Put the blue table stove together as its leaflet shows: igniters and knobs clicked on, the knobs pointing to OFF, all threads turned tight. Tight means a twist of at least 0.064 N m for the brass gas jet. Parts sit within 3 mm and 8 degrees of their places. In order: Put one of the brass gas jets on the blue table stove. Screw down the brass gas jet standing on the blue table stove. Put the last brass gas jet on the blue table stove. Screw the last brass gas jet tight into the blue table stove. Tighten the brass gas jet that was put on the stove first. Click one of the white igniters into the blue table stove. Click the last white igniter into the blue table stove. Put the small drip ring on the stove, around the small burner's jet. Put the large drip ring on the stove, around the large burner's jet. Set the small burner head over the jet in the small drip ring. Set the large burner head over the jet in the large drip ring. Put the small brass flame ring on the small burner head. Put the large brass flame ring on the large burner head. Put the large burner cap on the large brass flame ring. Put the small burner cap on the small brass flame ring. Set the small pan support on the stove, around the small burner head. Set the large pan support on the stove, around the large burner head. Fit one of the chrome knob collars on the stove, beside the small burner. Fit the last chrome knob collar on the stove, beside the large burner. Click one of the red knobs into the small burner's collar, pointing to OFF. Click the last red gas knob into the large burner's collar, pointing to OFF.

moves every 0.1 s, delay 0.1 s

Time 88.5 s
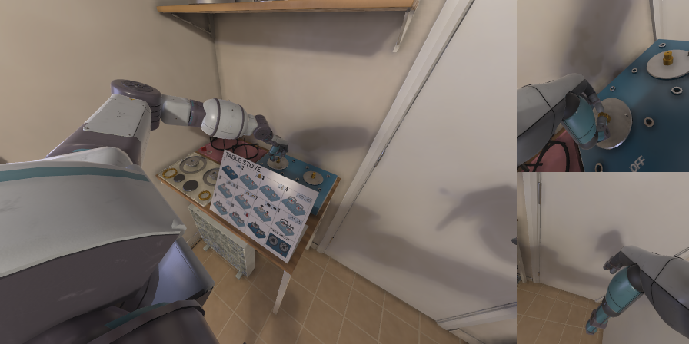C542 R661609291500600500570500571119t521486652i530630654m506630655e647555155 L525646438500600500423500437000t524458633i527428635m509446582e412547372 E545542

L500500501500514500500
L501500501500515500500t501493497i502508496m500498498
L501501500499515500500t501491496i502509496
L501501500499515500500i502509495
L501501500500515500500t500490496i501510495
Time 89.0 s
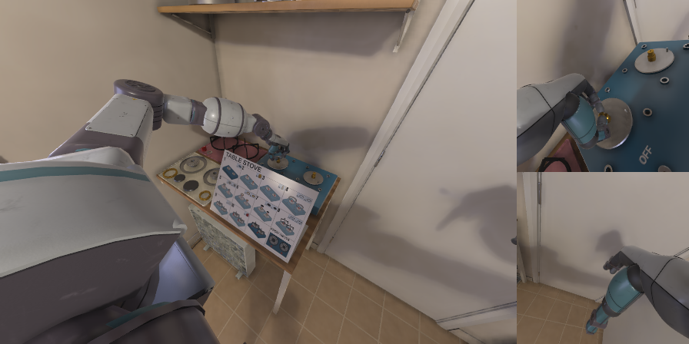C542 R661610291500600500570500571119t521486652i530630654m506630655e647555155 L526646438500600500409500458001t525458633i527429636m509444578e414548373 E545542

L501501500500515500500t500489495i502511494
L500501500500515500500t500488495i502512494
L501501500499515500500t500488494
L501501499499515500500
L501501499500515500500i503513493
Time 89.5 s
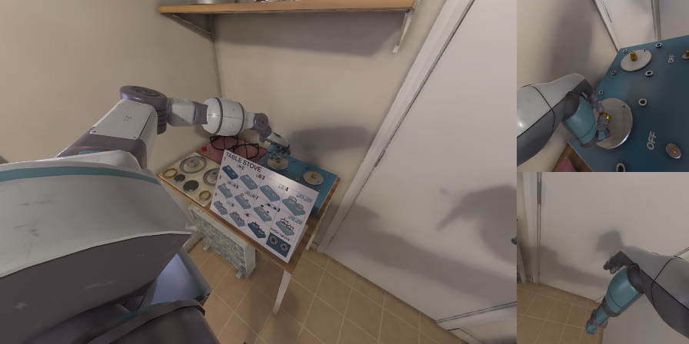C542 R661610291500600500570500571119t521486652i530630654m506630655e647555156 L526646438500600500402500480001t525457633i527429636m509444578e416552373 E545542

L501501499500515500500e511504504
L501501499500515501500
L501501499500515501500
L501501500500515501500
L501502500499515501500
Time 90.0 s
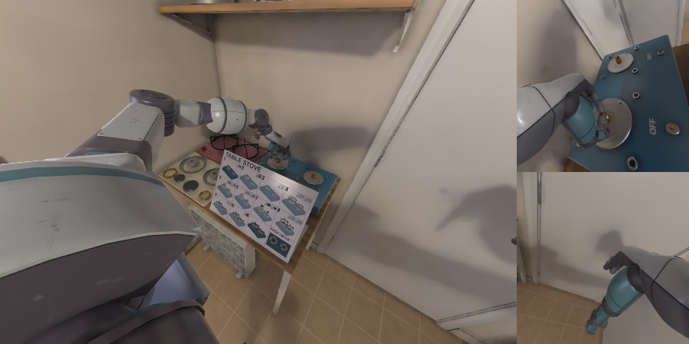C542 R661610291500600500570500571119t521486652i530630654m506630655e647555155 L526646438500600501400500506000t525457632i529429636m509444578e420554375 E545542

L501502500499514501500
L501502500500509500500
L500502500500504500500
hold
hold
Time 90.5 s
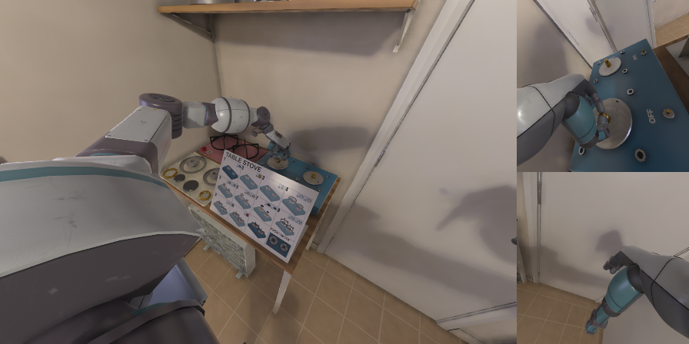C542 R661610291500600500570500571119t521486652i530630654m506630655e647555155 L526646438501600500403501525001t526458632i529429636m509444578e425557376 E545542

Lt500491496i501509495
Lt500497499i500503498
L500502500500500501500t500501500i500499500
hold
L500501501t500501500i500499500
L500500501t500501500i500499500
L500492501t500503500i500497500
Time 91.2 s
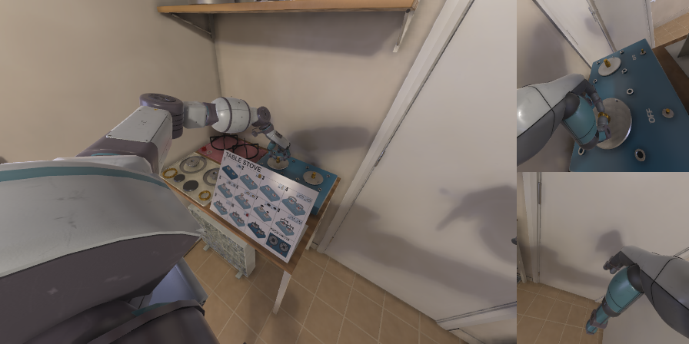C542 R661610291500600500570500571119t521486652i530630654m506630655e647555155 L526646438500600500403500525003t526460633i529428636m509444578e425557376 E545542

L500483500t499506501i499492500m500501504
L500475500t498505500i498494499m500502508e495488500
L499476500t498501500m500502509e496488500
L500484500t499498500i499500500m500500509
hold
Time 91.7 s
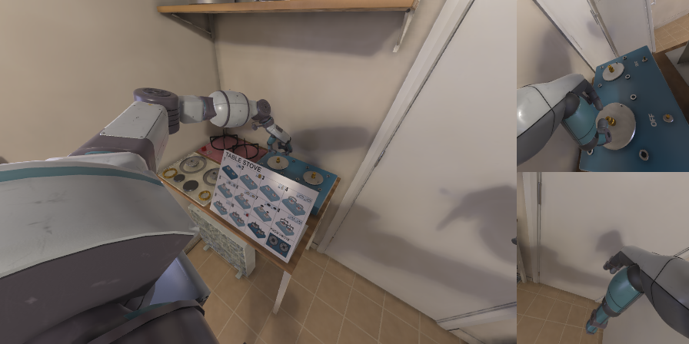C542 R661609291500600501570500571119t521486652i530630654m506630655e647555155 L526636438500600500403500525010t524464633i527421635m509446589e423552376 E545542

Lm500499504
hold
hold
Lt500500502i499498503
Lt500509510i497488512
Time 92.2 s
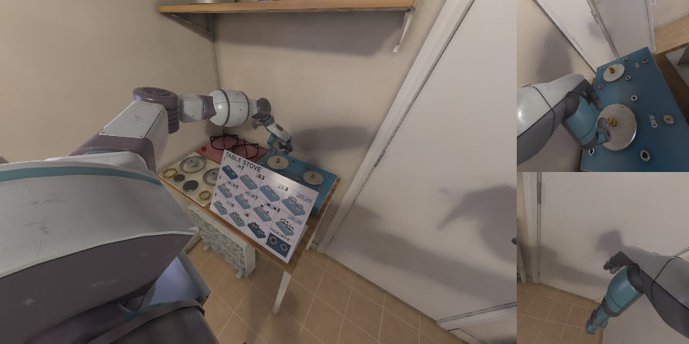C542 R661609291500600500570500571119t521486652i530630654m506630655e647555155 L526636438500600500403500525009t524463633i526420636m509445592e423552376 E545542

L500500500t500527519i495470518
Lt499539517i496459513
Lt499539508i499466504
Lt499523500i501485499
Lt498510498i500494498
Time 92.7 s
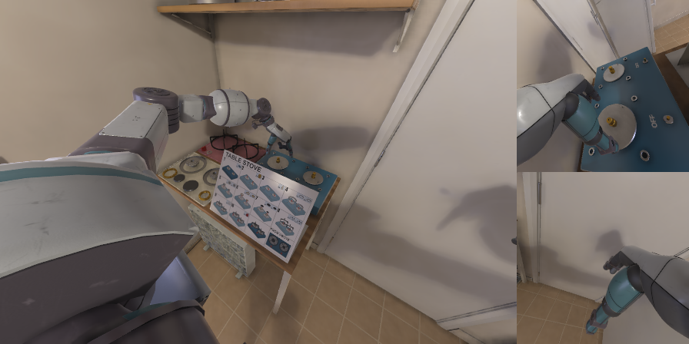C542 R661610291500600500570500571119t521486652i530630654m506630655e647555155 L526636438500600500403500525080t523509653i522373654m509445592e423552376 E545542

Lt498504499i500497499
hold
hold
hold
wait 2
L499494500500499500500t500499500i499509502
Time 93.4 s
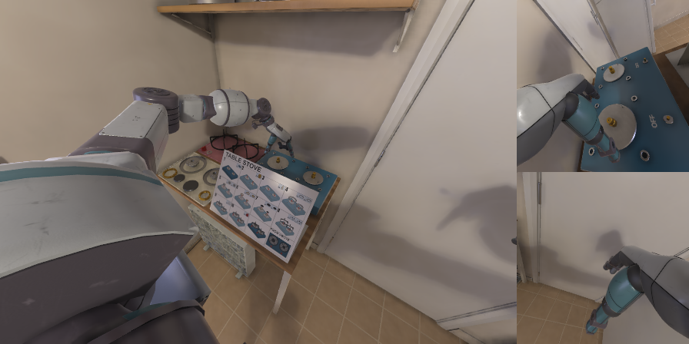C542 R661610291500600500570500571119t521486652i530630654m506630655e647555155 L526636438500600500403500525085t521513652i522370653m509445592e423552376 E545542

L497489501500498500500t500495501i499512502
L490487504500497500500t500492501i500513501
L483492507500496500500t500490501i500511500
L476497510500495500500t500490500i500510500
L473500512500495500500t500490500i500510500
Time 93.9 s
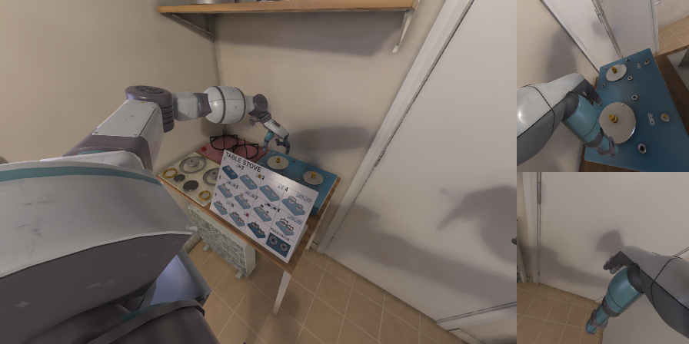C542 R661610291500600500570500571119t521486652i530630654m506630655e647555155 L520632441500600500402500519064t521501653i521389654m509445592e418551374 E545542

L472502512500495500500t500490500i500511500
L472503512500494500500t500490500i500511500e485497495
L472503512500494500500t500489500i500511500
L472503512500493500500t500489500i501510500
L472504512500493500500t500489500i501510500
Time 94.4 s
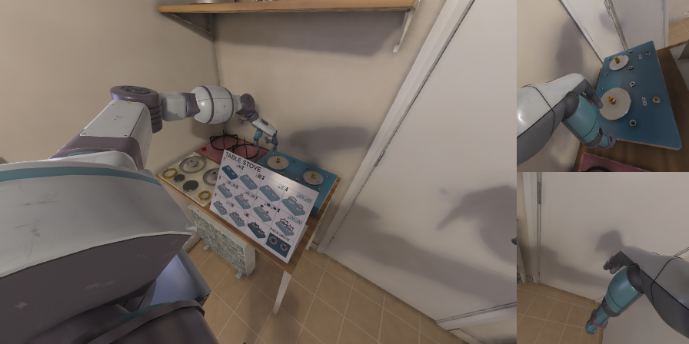C542 R661609291500600500570500571119t521486652i530630654m506630655e647555155 L506633446500600500400500509039t521485653i522407655m509445592e410550371 E545542

L472505512500493500500t500490500i501511500
L472505512500493500500t500490500i501511500
L472505512500493500500t500490500i500504500
L472505512500493500500t500490500i500504500
L472505512500493500500t500497500i500501500
